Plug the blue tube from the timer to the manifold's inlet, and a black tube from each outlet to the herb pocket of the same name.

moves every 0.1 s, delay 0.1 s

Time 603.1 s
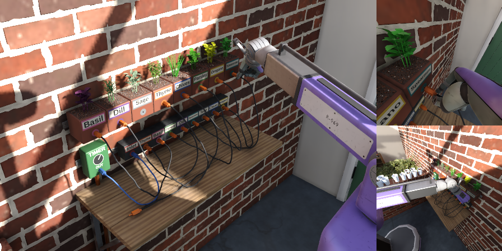C532 R552657594454584528562509578000t516541622i516564623m506537587r492531578l482532570e570617534

Rt499501499i500499500r500500502
Rt500509496i501491498m500498499r500500501l500501502
Rt501516493i502484496m500498496r500499496l501499497
Rt502519491i503482494l502499496
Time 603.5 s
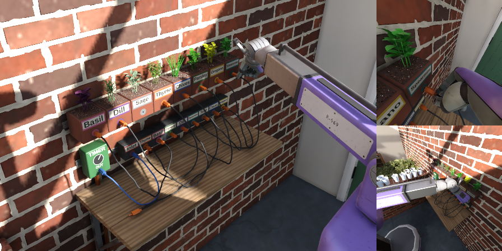C532 R552657594454584528562509578000t516542622i516561622m506537586r491531578l482532570e570617534

Rt502519491i503482494m500498496r500499496
R499499500t502520491m500498496r500499496l502500496
R498499501i503481494m501498496r500499496l501500496
Rt502520491m501498496r500499496
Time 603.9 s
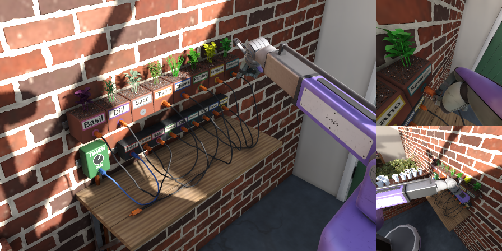C532 R552657594454584528563509578000t516543622i516560622m506536583r492530574l483531565e570617534

R499499501t503522489i504479492m501499496r500499496l501499496
R499499501t503523489i504478492m500499496r500499496l501500496
Rm500499496r500499496
R496499503m500499496r500499496l500500498
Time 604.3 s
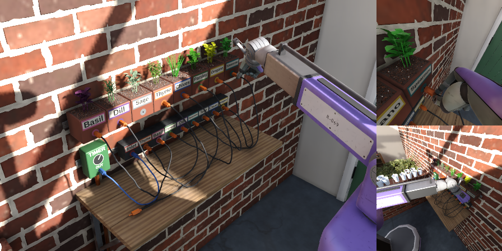C532 R553657594454584528563509577000t517543622i518559622m507536581r492529570l484530560e570617534

R495499503t503523489m500499496r500500496l500500498
R496499503m500499496
R496500503m500499496r500500497
Rm500499496r500501497
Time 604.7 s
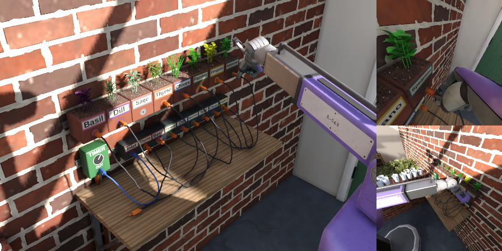C532 R552657595454584528563509577000t515543622i516560622m506536578r492528566l483531557e570617534

hold
hold
R494500504m501499497
R493501505
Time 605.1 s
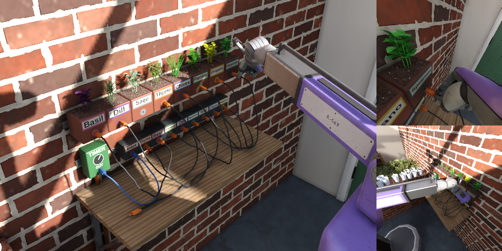C532 R552657595454584528563509577000t514544622i516560622m506536575r492529564l483531556e569617535

R491501506
R490501506
R489501507
R488501508
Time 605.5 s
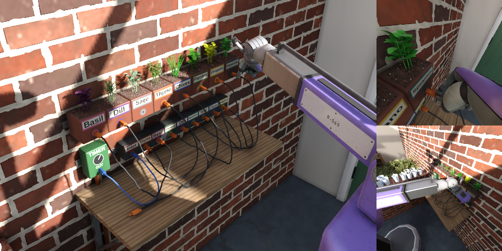C532 R552657596455585528563509577000t512544621i516560622m507535574r492529564l483531556e569617536

hold
hold
R491503505
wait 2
R496502501
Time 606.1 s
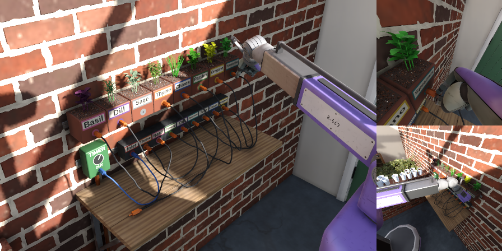C532 R551656596455585528563509577000t511544621i516560622m507535574r492529564l483531556e567616536

R501501498
R503500497
R504500496t506521489i504478492
Rt504513493i502484495m500499501r500500502l500501504
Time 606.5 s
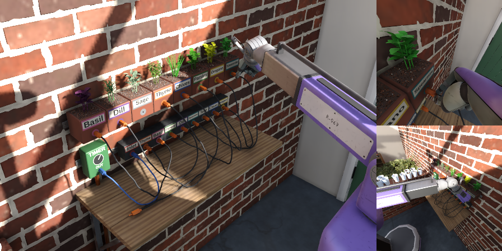C532 R551656596454584528563509577000t513544622i516560622m507535574r492529564l483531556e569616535

Rt503498498i500496499m500500507r499501507l500500505
Rt502487501i499505501m500499510r499502512l500500511
Rt501486501i499506501m500500509l499501511
Rt500487501i499507501m500501506
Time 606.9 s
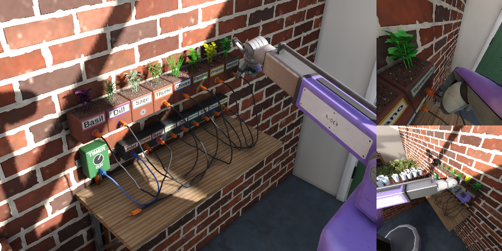C532 R552657595454584528563509578000t515541621i516561622m507535579r492530571l483531561e570616535

R501497499t500494500i500503500m499502504r500501503l500502505
R503491498
R506483494t500501500
R507472486500499498500m500500501
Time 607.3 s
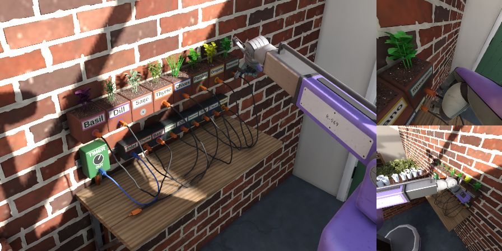C532 R552656595454584528562509578007t515529622i516566623m506536586r491531578l482532570e570616534

R505465476500497496500l500500501
R494466462500494491500
R483472449500491488500
R472483440501490485500
